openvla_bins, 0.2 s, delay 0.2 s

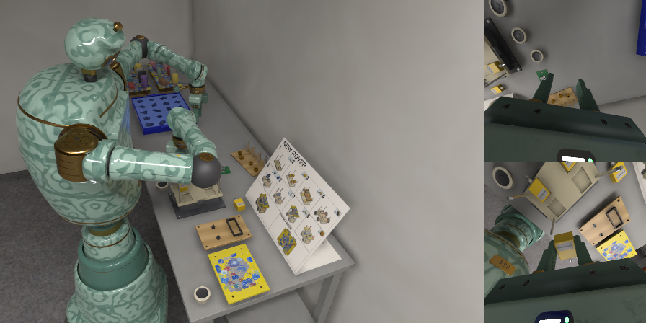R -203 43 1263, -3 85 52, 99 8 -8, 33. L -196 -196 1563, -5 80 59, 13 -58 80, 45. Base. Camera 1008, 6 -80 -59

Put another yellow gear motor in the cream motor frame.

125 135 148 126 102 111 46 128 128 128 128 128 128 104 128 128 128
